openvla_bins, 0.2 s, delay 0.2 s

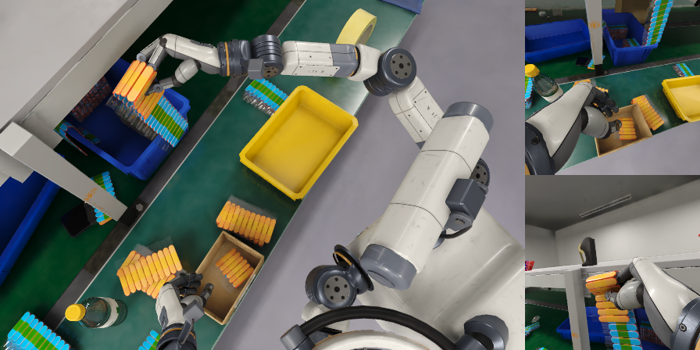R -205 -158 640, -77 61 18, -62 -65 -44, 0, tips 15 40 124, 22 51 126, 4 54 125, -12 43 120, -27 49 109. L -123 222 741, 46 -12 88, 83 42 -37, 13, tips 15 -32 125, 21 -61 125, 4 -61 125, -13 -61 121, -27 -63 109. Camera 1796, -1 -35 -94

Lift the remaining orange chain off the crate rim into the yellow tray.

154 122 133 126 130 130 0 128 128 128 128 128 128 128 128 128 128 128 128 128 128 128 128 128 128 128 128 128 35 128 128 128 128 128 128 128 128 128 128 128 128 128 128 128
